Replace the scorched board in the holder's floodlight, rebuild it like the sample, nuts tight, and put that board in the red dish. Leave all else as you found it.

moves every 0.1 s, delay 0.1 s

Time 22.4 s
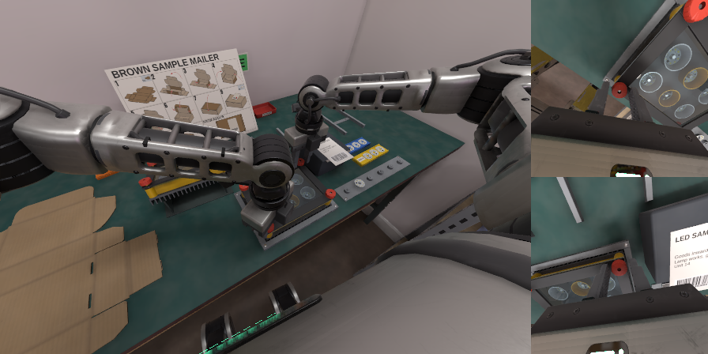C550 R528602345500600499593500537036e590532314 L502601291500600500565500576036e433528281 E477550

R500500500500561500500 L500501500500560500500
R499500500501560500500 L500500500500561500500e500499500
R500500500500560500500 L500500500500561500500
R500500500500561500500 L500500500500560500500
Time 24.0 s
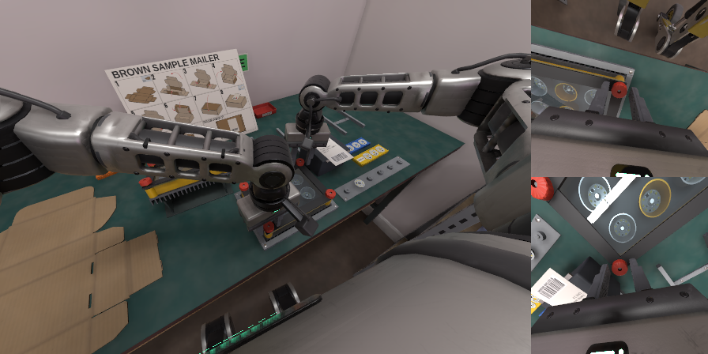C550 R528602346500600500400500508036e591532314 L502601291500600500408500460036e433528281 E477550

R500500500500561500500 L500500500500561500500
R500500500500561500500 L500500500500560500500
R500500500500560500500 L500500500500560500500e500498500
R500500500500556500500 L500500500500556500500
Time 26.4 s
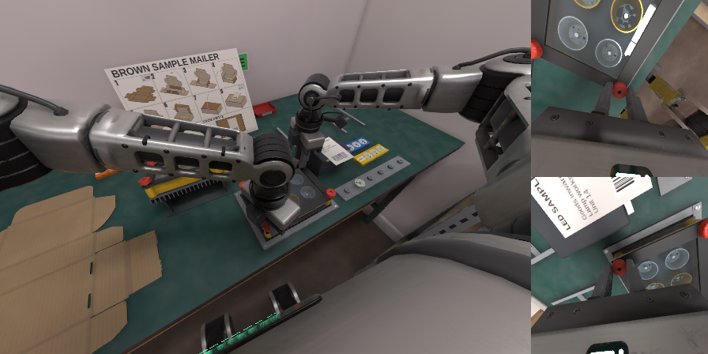C550 R527601345500600500539500408025e591532314 L502601292500600500577500437025e433528281 E477550

R501500500500439500500 L500500500500440500500
R501500501500439500500 L500500500500439500500
R501500501500440500500 L500500500500439500500e501498500
R501500501500440500500e501496500 L500500500500440500500
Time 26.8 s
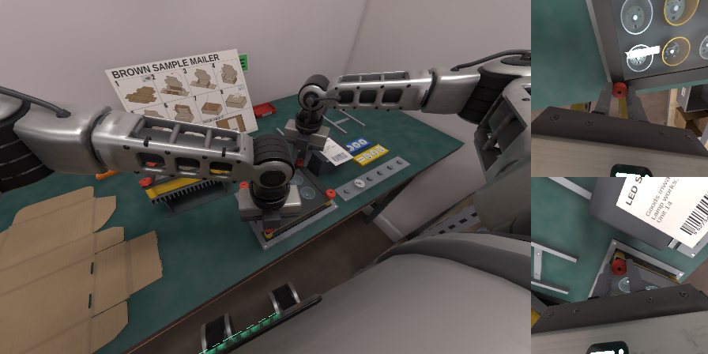C550 R527602345500600499596500473025e591532314 L502601292500600500598500521025e433528281 E477550

R501500501500440500500 L500500500500440500500
R500500501500444500500 L500500500500444500500
R500500501500464500500 L500500500500464500500
hold
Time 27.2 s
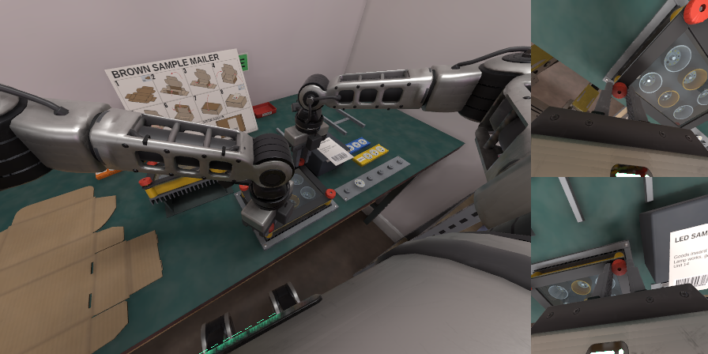C550 R527602345501600500583500556025e590531314 L502601292500600500547500588025e433527281 E477550

L500500500500498500500
R500500501500500500500
hold
R500500501500504500511 L500500500500504500511
R500500501500525500500 L500500500500525500500
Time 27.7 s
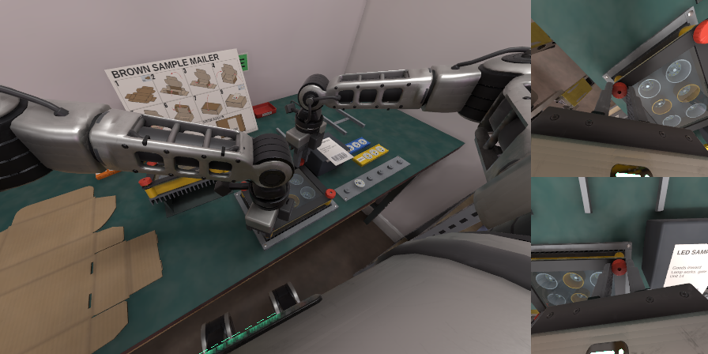C550 R527601345501600500575500566025e590531314 L502601292500600500536500593025e433528281 E477550

R500500500500548500500 L500500500500547500500e500499500
R500500499500559500500 L500500500500558500500
R500500500500561500500 L500500500500561500500
R500500500500561500500e501498500 L500500500500561500500e500500500
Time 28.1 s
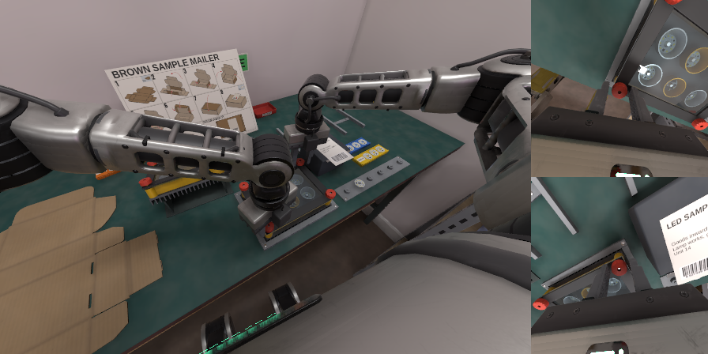C550 R527602345501600500597500524036e590532314 L502601292500600500574500567036e433528281 E477550

R500500500500560500500 L500500500500560500500
R500500500501560500500 L500500500500560500500
R500500500500561500500 L500500500500561500500e500499500
R500500500500561500500 L500500500500561500500
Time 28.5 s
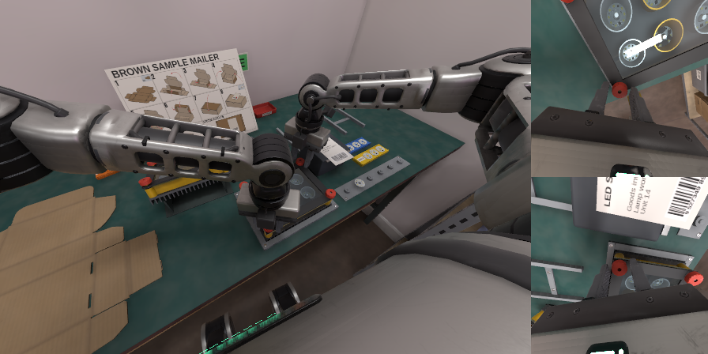C550 R528601346500600500572500431036e591532314 L502601292500600500596500473036e433528281 E477550

R500500500500560500500 L500500500500561501500
R500500500500560500500e500500500 L500500500500560501500
R500500500500561500500 L501500500500560500500
R499500500500561500500 L500500500500561500500e501497500
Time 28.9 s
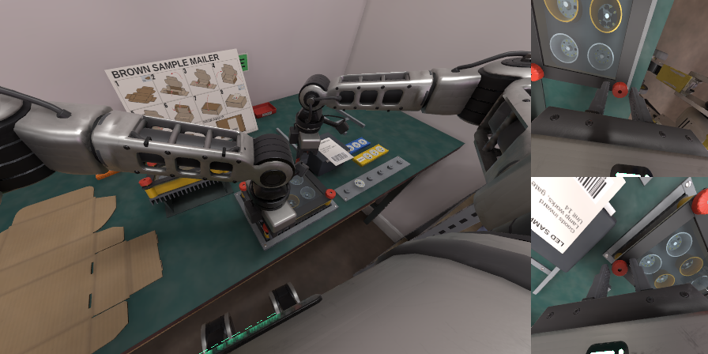C550 R528602345500600500491500400036e591532314 L502601292499600500538500408036e433528281 E477550

R500501500500560500500e501498500 L500500500500561500500
R500500500500560500500 L500500500500560500500
R500499500500561500500 L500500500500560500500
R500500500500561500500 L500500500500561500500
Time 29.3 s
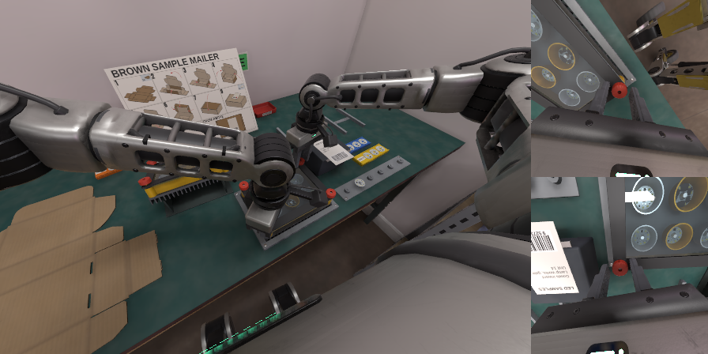C550 R527601346499600500416500445036e591531314 L502601292500600500452500412036e433527281 E477550

R500500500500560499500 L500500500500561500500e500499500
R500500500500560499500 L500500500500560500500
R500500500500561500500 L500500500500560500500
R500501500500561500500 L500500500500561500500e500500500
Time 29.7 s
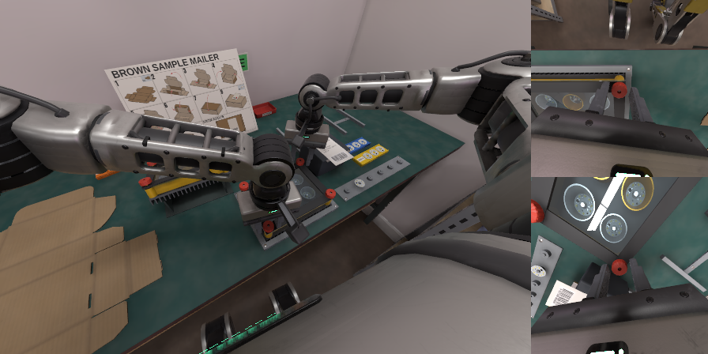C550 R527601346500600500405500531036e591533314 L502601292500600500401500483036e433528281 E477550

R500500500500560500500 L500500500500561500500
R500500500500560500500 L500500500500561500500
R500500500500557500500e500500500 L500500500500556500500e501499500
R500500500500536500500 L500500501500535500500
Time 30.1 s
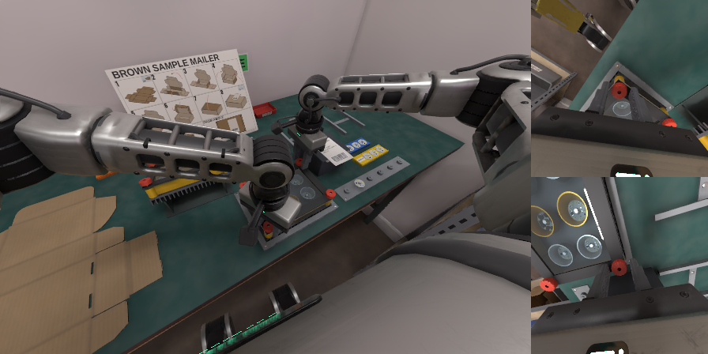C550 R528602346500600500465500594036e591534314 L502602291500600500426500567036e433529281 E477550

R500500500500509500483 L500500500500509500483
R500500500500477500500 L500500500500477500500
R500500500500453500500 L500500500500453500500
R500500500500442500500 L500500500500442500500e501497500
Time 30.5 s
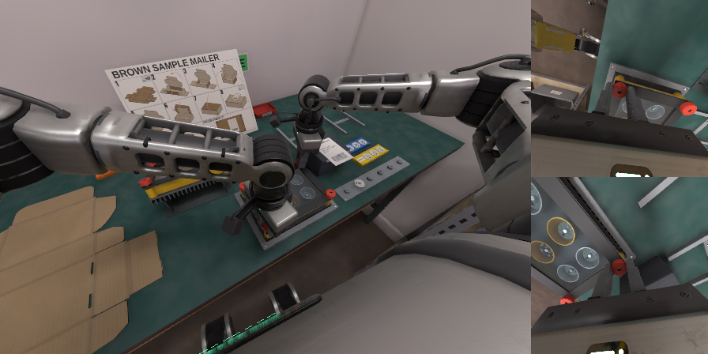C550 R528602345500600500482500598025e591534314 L502601292500600500438500578025e433528281 E477550

R500500500500439500500e501495500 L500500500500440500500
R500500500500439500500 L500500500500439500500
R500500500500440500500 L500500500500439500500
R500500500500440500500 L500500500500440500500
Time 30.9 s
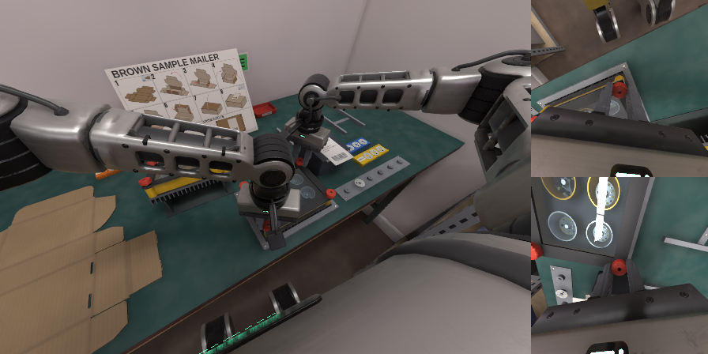C550 R527601346500600500413500549025e591532314 L502601292500600500400500502025e433527281 E477550

R500500500500439500500 L500500500500440500500e500498500
R500500500500439500500 L500500500500439500500
R501500500500440500500 L500500500500439500500
R501500500500440500500 L500500500500440500500
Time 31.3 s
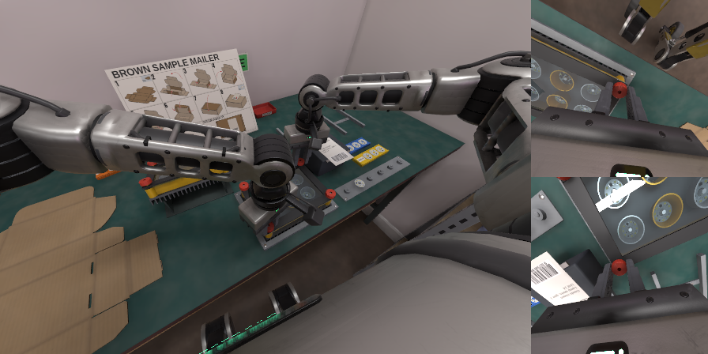C550 R527602346500600500407500462025e591533314 L502601292500600500436500423025e433528281 E477550

R501500500500440500500e500498500 L500500500500440500500e501498500
R501500500500439500500 L500500500500439500500
R501500500500439500500 L500500500500439500500
R501500500500440500500 L500500500500440500500e501498500
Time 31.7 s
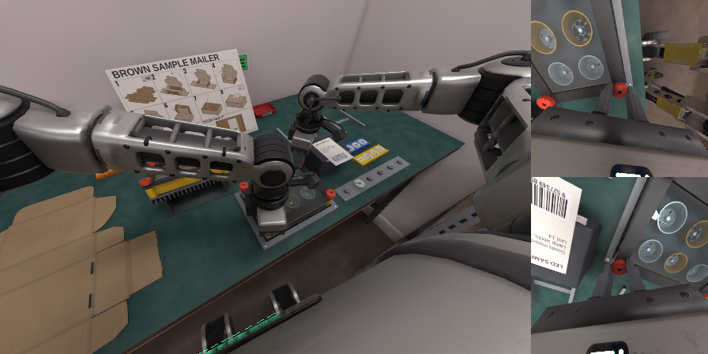C550 R527602346500600500471500404025e591532314 L502601292500600500520500402025e433528281 E477550

R501500500500440500500e501496500 L500500500500440500500
R501500500500440500500 L500500500500440500500
R501500500500440500500 L500500500500439500500
R501500500500439500500 L500500500500439500500
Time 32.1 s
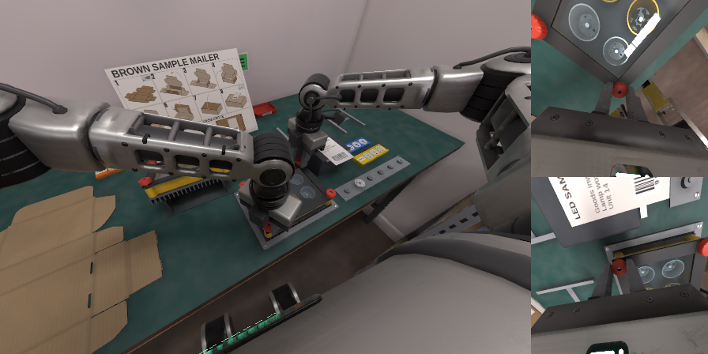C550 R527601345500600500557500418025e591531314 L502601292500600500589500454025e433527281 E477550

R501500501500439500500 L500500500500440500500e500499500
R501500501500440500500 L500500500500440500500
R501500501500440500500 L500500500500439500500
R501500501500440500500 L500500500500439500500e500500500
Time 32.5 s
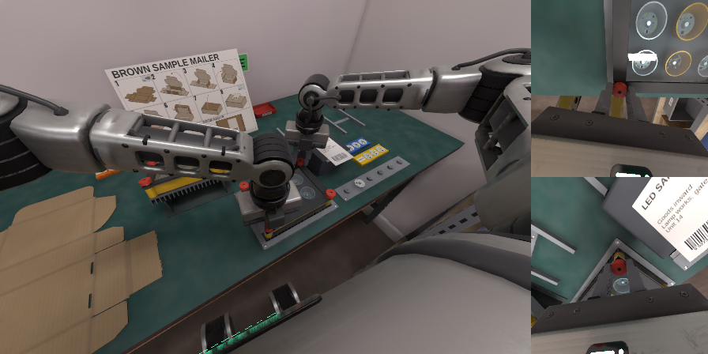C550 R527602345500600499600500493025e591532314 L502601292500600500591500540025e433527281 E477550

R501500501500443500500 L500500500500444500500
R500500501500464500500 L500500500500465500500
R500500501500487500500 L500500500500487500500
hold
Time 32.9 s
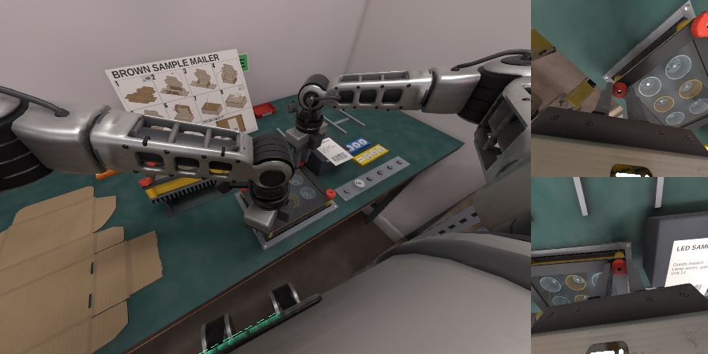C550 R527602345500600499578500563025e591532314 L502601292500600500540500592025e433528281 E477550

hold
R500500501500525500511e501496500 L500500500500525500511e501497500
R500500501500550500500 L500500500500550500500
R500500500500560500500 L500500500500560500500
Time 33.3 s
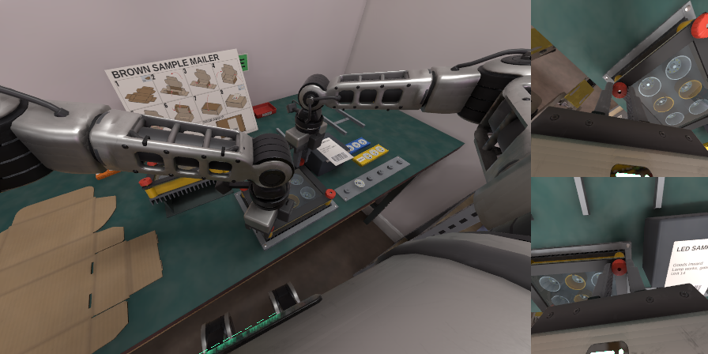C550 R528601345501600500584500554035e590531314 L502601292500600500550500587035e433527281 E477550

R500500499500561500500 L500500500500560500500
R500500500500561500500 L500500500500560500500e500499500
R500500500500560500500 L500500500500561500500
R500500500500560500500e501497500 L500500500500561500500
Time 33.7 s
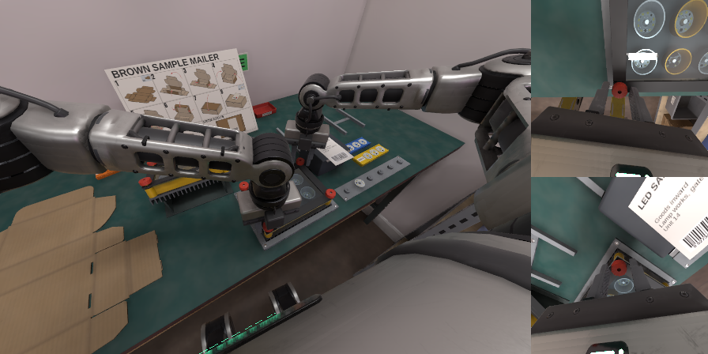C550 R528601345500600499594500467036e591532314 L502601291500600500599500516036e433528281 E477550

R500500500500561500500 L500500500500560500500
R499499500501561500500 L500500500500560500500e500499500
R500500500500560500500 L500500500500561500500
R500500500500560500500 L500500500500561500500
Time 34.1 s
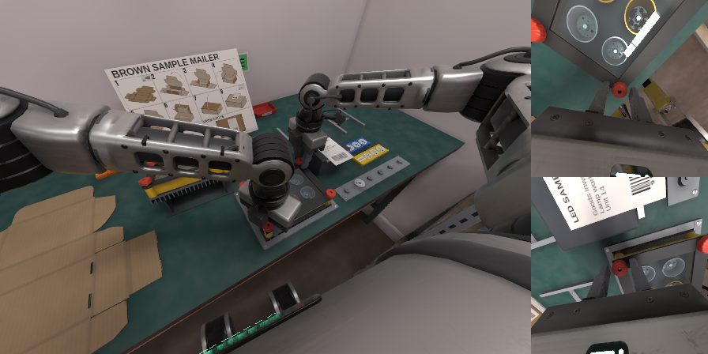C550 R528601345500600500533500406036e591531314 L502601291500600500574500433036e433528281 E477550

R500500500500561500500 L500500500500560500500e500500500
R500500500500560500500 L500500500500560500500
R500500500500560500500 L500500500501561500500
R500500500500561500500 L500500500501561500500e501497500
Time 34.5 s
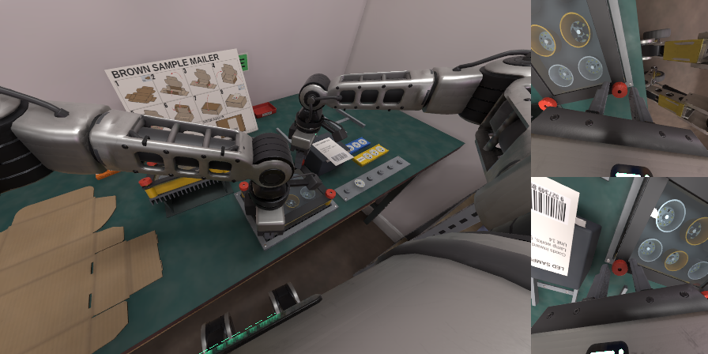C550 R528601345500600500447500415036e591532314 L502601291500600500493500400036e433528281 E477550

R500500500500561500500e499497501 L500500500500561500500
R500500500500560500500 L500500500500561501500
R499500500500560500500 L500500500500560500500
R500500500500560500500 L500500500500560500500
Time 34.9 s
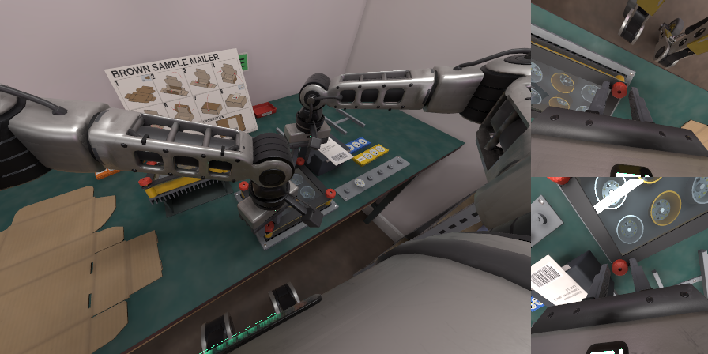C550 R527601346500600500401500488036e591532314 L502601292500600500417500444036e433527281 E477550

R500500500500560500500 L500500501500560500500e500499500
R500500500500561500500 L501500500500561500500
R500500500500561500500 L500500500500561500500
R500500500500560500500 L500500500500561500500e500500500
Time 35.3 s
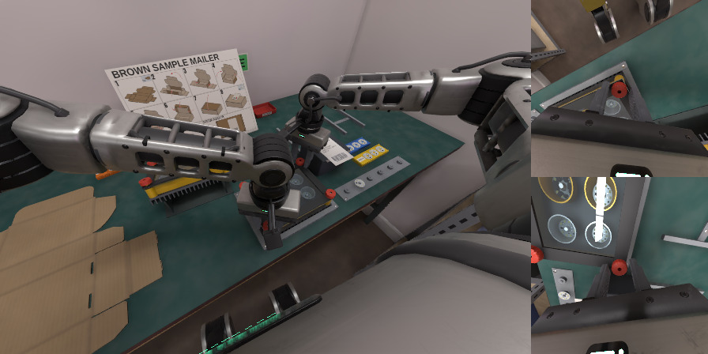C550 R527601346500600501429500570036e591533314 L502601292500600500404500529036e433528281 E477550

R500500500500556500500 L500500500500556500500
R500500500500536500500 L500500500500535500500
R500500500500509500483 L500500500500509499484
R500500500500477500500e499496501 L500500500500477499500
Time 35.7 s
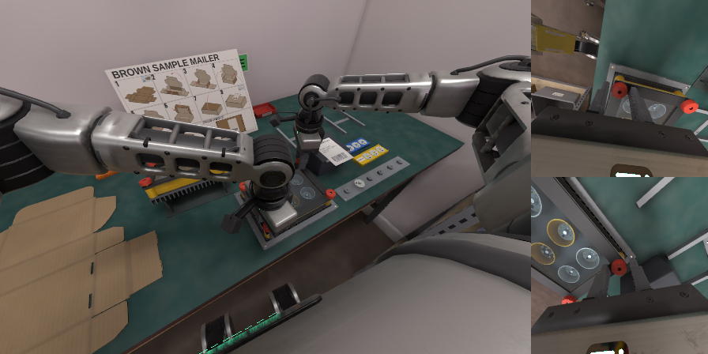C550 R527602346500600501493499600036e591534314 L502601292500600500448500585036e433528281 E477550

R500500500500453500500 L500500500500453500500e501497500
R500500500500442500500 L500500500500442500500
R500500500500439500500 L500500500500440500500
R500500500500439500500 L500500500500439500500
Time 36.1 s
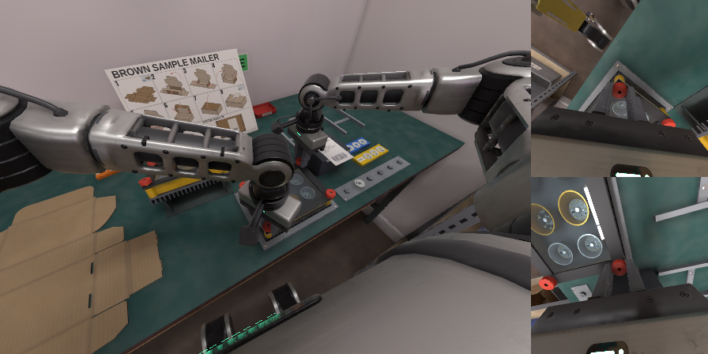C550 R527601346500600501444499583024e591532314 L502601292500600500412500547025e433528281 E477550

R500500500500440500500 L500500500500439500500e500499500
R500500500500440500500 L500500500500439500500
R500500500500439500500 L500500500500440500500e500499500
R500500500500439500500 L500500500500440500500
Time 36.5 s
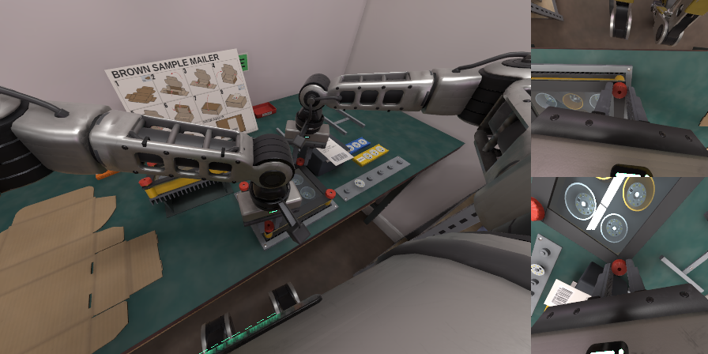C550 R527601346500600500400500507024e591533314 L502601292500600501408500460025e433528281 E477550

R501500500500440500500e500496500 L500500500500440500500e502498500
R501500500500440500500 L500500500500439500500
R501500500500440500500 L500500500500439500500
R501500500500440500500 L499500500500440500500e500500500
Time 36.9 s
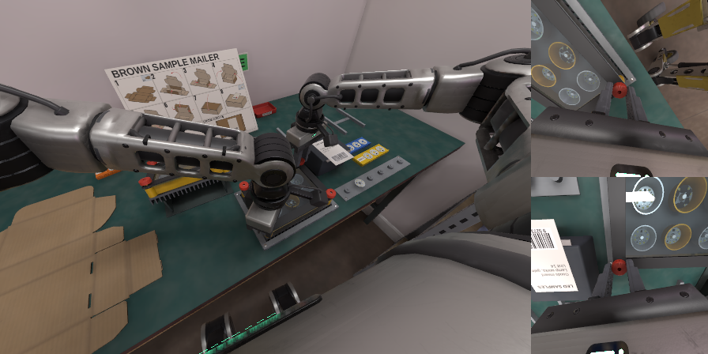C550 R527601346499600500432499427024e591532314 L502601292499600500474500404025e433527281 E477550

R501500500500439500500 L499500500500440500500
R501500500500439500500 L500500500500439500500e500499500
R501500500500440500500 L500500500500439500500
R501500500500440500500 L500500500500440500500e500499500
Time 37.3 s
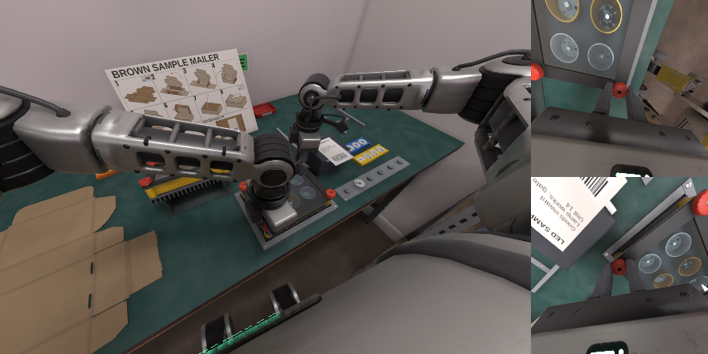C550 R527601345500600499515500401024e591532314 L502601292499600500559500419025e433528281 E477550

R501500500500439500500 L500500500500440500500
R501500500500439500500 L500500500500440500500e500498500
R501500500500440500500 L500500500500439500500
R501500500500440500500 L500500500500439500500
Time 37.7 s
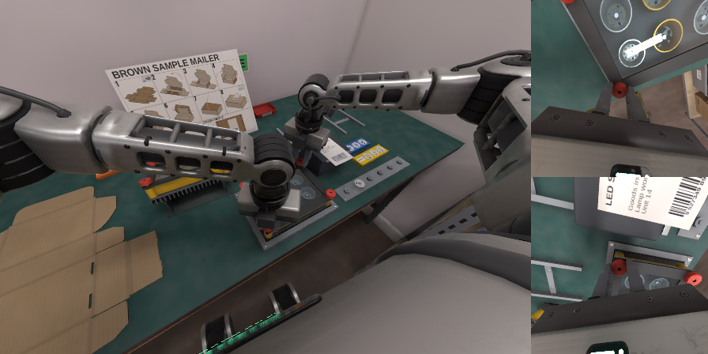C550 R527602345500600499587499450024e591532314 L502601292500600499600500495025e433528281 E477550

R501500500500440501500e501497499 L500500500500440500500e498498499
R501500500500440501500 L500500500500440500500
R500500500500443500500 L500500500500444500500
R500500500500464500500 L500500500500464500500
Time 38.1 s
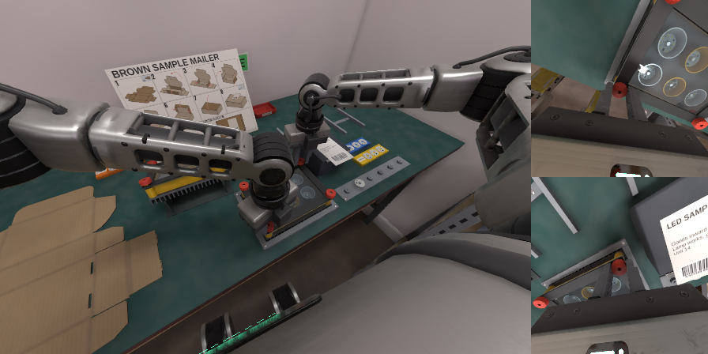C550 R527601345500600500593500536024e591531314 L502601292500600499566500575025e433527281 E477550

R500500500500487500500
L500500500500498500500
hold
R500500500500504500512 L500500500500504500511
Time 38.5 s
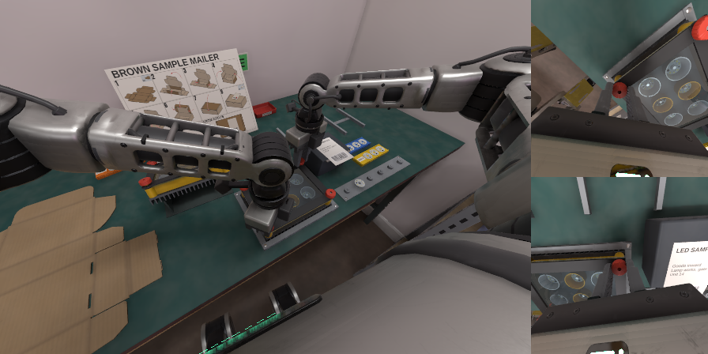C550 R527601345500600500577500564024e591531314 L502601292500600500540500592025e433527281 E477550

R500500500500525500500 L500500500500525500500e501497500
R500500500500547500500 L500500500500547500500
R500500500500558500500 L500500500500558500500
R500500500500560500500e499498501 L500500500500560500500
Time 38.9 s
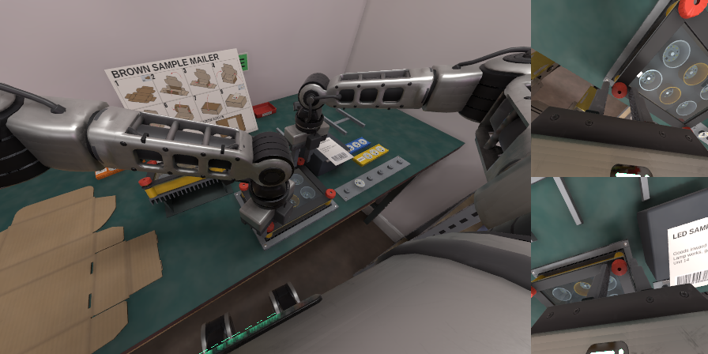C550 R527601345500600500595500533036e591531314 L502601292500600500569500572036e433527281 E477550

R500500500500560500500 L500500500500560500500
R500500501500560500500 L500500500500560500500e500499500
R500500500500561500500 L500500500500561500500
R500500500500561500500 L500500500500561500500
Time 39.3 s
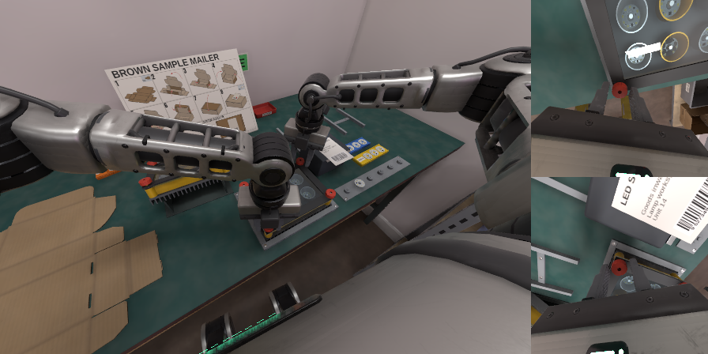C550 R528601346500600499585500447036e591531314 L502601292500600499600500492036e433528281 E477550

R500500500500560500500 L500500500500560500500e500500500
R500500500500560500500 L500500500500560500500
R500500500500560500500e500498500 L500500500500560500500e501498500
R500500500500560500500 L500500500500560500500
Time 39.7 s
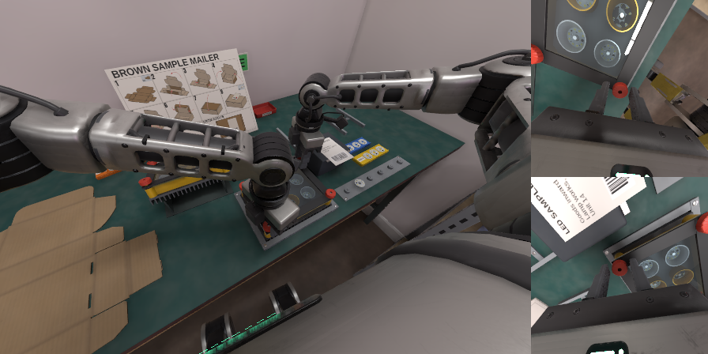C550 R527601346500600499511500401036e591532314 L502601292500600500556500417036e433528281 E477550

R500500500501560500500 L500500500500561500500
R500500500500560500500 L500500500500561500500
R500500500500561500500 L500500500500560500500e501497500
R500500500500561500500e499497501 L500500500500560500500
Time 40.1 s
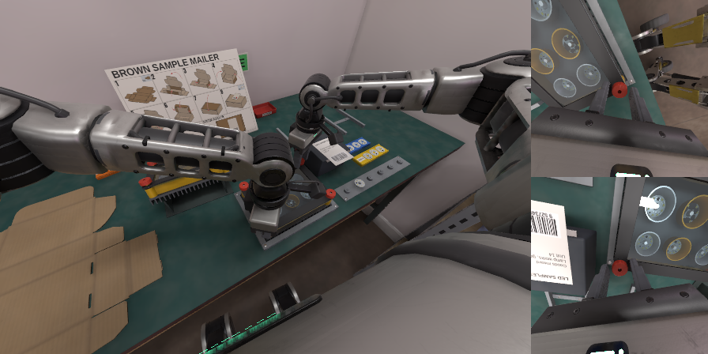C550 R527601346499600500430500429036e591532314 L502601292500600500470500405036e433528281 E477550

R500500500500560500500 L501500500500560500500
R500499500500560500500 L500500500500560500500
R500501500500560500500 L500500500500560500500
R500500500500560500500 L500500500500561500500e500500500
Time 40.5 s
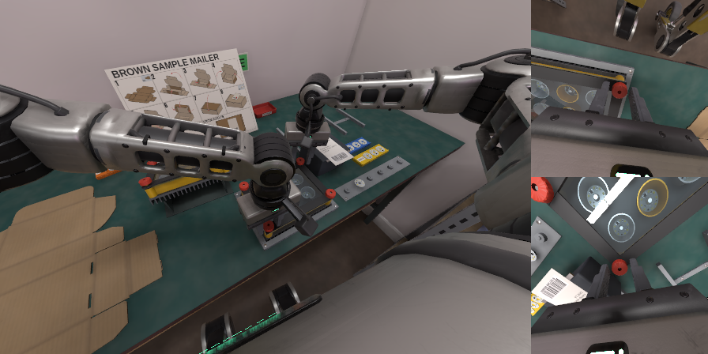C550 R528601346500600501401500510036e591532314 L502601292500600500407500463036e433528281 E477550

R500500500500560500500 L500500500500561500500
R500500500500561500500 L500500500500560500500
R500500500500561500500 L500500500500560499500e500500500
R500500500500556500500 L500500500500556499500
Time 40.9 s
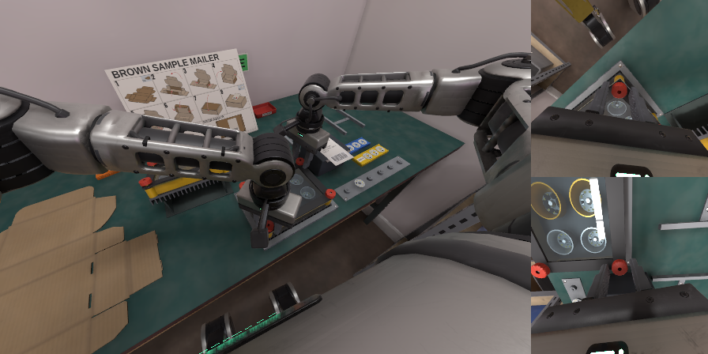C550 R528601346500600501437500577036e591533314 L502601292500600500408500540036e433528281 E477550

R500500500500535500500 L500500500500536500500
R500501500500509500483 L500500500500509500484
R500500500500477500500 L500500500500477500500
R500500500500452500500 L500500500500453500500e501498500
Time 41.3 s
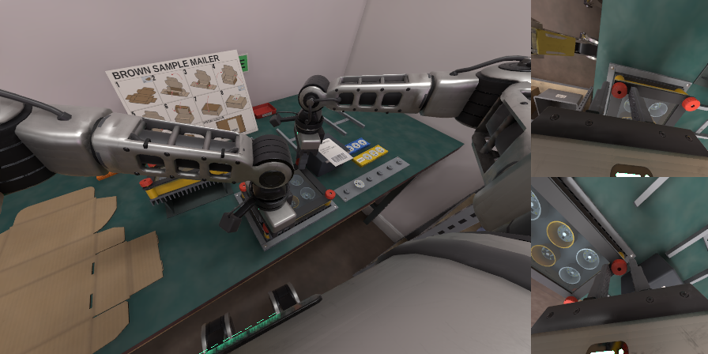C550 R528602345500600500495500600025e591534314 L502602292500600500450500587027e433529281 E477550

R500500500500442500500e501496500 L500500500500442500500
R500500500500440500500 L500500500500439500500
R500500500500439500500 L500500500500439500500
R500500499500440500500 L500500500500440500500e500499500
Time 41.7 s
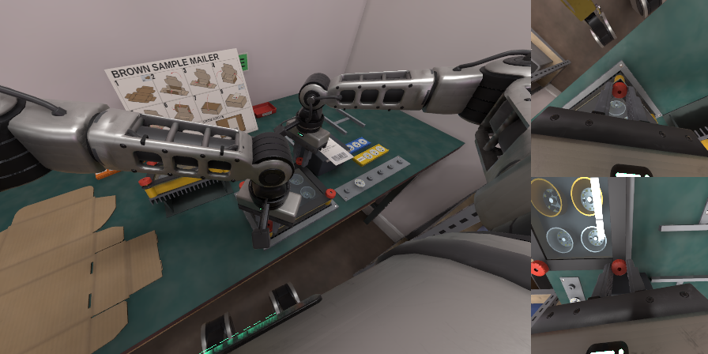C550 R528601346500600501426500567025e591532314 L502601292500600500403500526025e433528281 E477550

R500500499500440500500 L500500500500440500500
R500500499500439500500 L500500500500439500500
R500500499500439500500 L500500500500439500500e501498500
R501500499500440500500e500498500 L500500500500440500500
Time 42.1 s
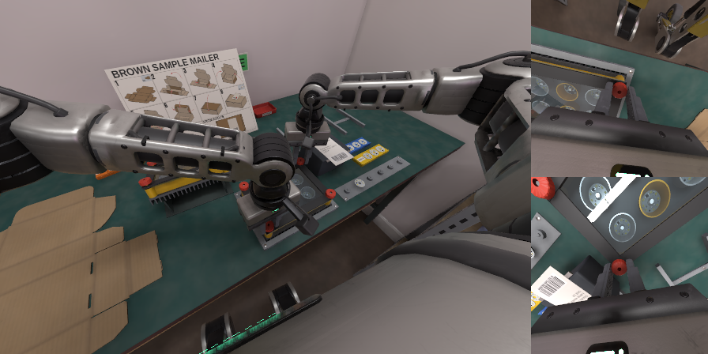C550 R527601346499600501401500484025e591533314 L502601291500600500419500441025e433528281 E477550

R501500499500440500500 L500500500500440500500
R501500499500440499500 L500500500500439500500
R501500499500440499500 L499500500500439500500
R501500500500439499500e499497501 L499500500500440500500e501497500
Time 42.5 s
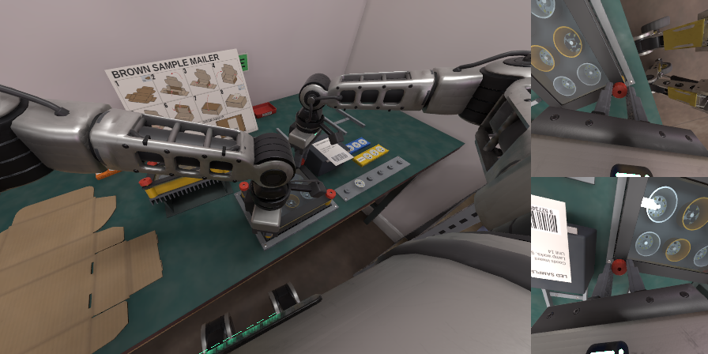C550 R527601346499600500450500413025e591532314 L502601292500600500496500400025e433528281 E477550

R501500500500439500500 L500500500500440500500
R501500500500440500500 L500500500500439500500
R501500500500440499500 L500500500500439500500
R501500500500439499500 L500500500500440500500e500500500
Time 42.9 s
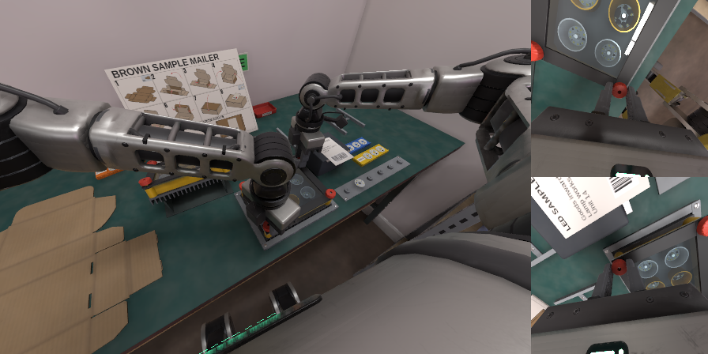C550 R527601345499600500537500407025e591532314 L502601292500600500575500434025e433527281 E477550

R501500500500439500500 L500500500500440500500
R501500500500440500500e500497500 L500500500500440500500e501498500
R501500500500440500500 L500500500500439499500
R500500501500440500500 L500500500500439499500e500499500
